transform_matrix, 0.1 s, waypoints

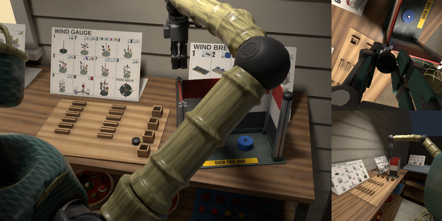R 743 -97 349, -1 0 -100, -87 -50 0, 29. Base. Camera -322 -611 1040, 70 38 -61, 45 -89 -3
matrix: 0.498 -0.867 -0.006 0.743 -0.867 -0.498 0.002 -0.097 -0.004 0.004 -1.000 0.349; gripper: 0.029
base: 0.000 0.000 0.000

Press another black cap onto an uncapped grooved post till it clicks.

matrix: 0.498 -0.867 -0.004 0.743 -0.867 -0.498 -0.004 -0.096 0.002 0.005 -1.000 0.350; gripper: 0.000
base: 0.001 0.000 -0.001
